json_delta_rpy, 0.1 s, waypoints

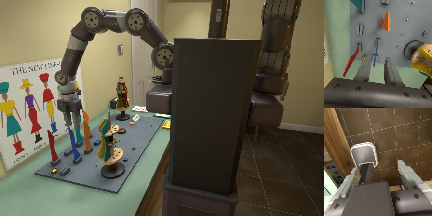R 303 -279 351, 0 0 -100, 0 -100 0, 94. L -23 607 219, 0 -1 -100, 0 -100 1, 32. Base. Camera -712 -6 621, 90 24 -35, 26 -96 2

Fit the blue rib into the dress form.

{"right": {"position": {"x": 0.2, "y": -0.2, "z": -0.4}, "rotation": {"roll": 0.1, "pitch": 0.1, "yaw": 0.0}}, "left": {"position": {"x": -1.9, "y": -0.5, "z": -28.0}, "rotation": {"roll": 0.1, "pitch": 0.1, "yaw": -0.7}, "grip": 0.33}, "base": {"forward": -0.4, "left": 0.1, "turn_left": 0.0}}
